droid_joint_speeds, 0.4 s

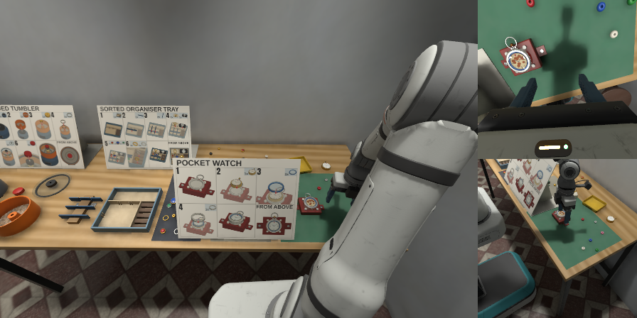R joints 35 20 125 0 36 -18, 401 -237 111, -1 0 -100, -29 -96 0, 73. Torso joints 480. Base. Camera 6 146 716, 72 -3 -69, -5 -100 0

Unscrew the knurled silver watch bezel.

[-0.45, 0.17, -0.06, 0.01, -0.12, 0.78, 0.39, 0.000, 0.000, 0.000, 0.000]
